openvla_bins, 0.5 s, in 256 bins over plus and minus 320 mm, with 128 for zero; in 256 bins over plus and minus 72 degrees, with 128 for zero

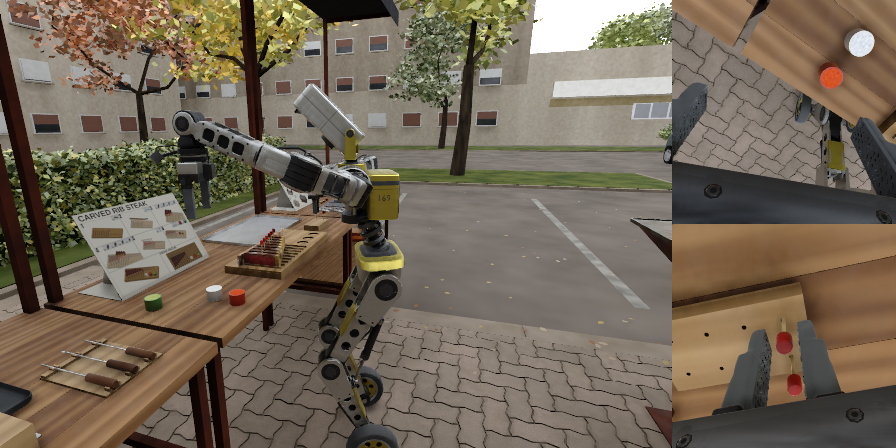R -106 -70 1956, 2 97 25, 29 -25 92, 22. L -348 -39 928, 1 97 26, -4 -26 97, 110. Base. Camera 518, -1 -97 -26

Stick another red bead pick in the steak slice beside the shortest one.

128 129 128 128 128 128 37 128 128 128 128 128 128 255 128 128 128
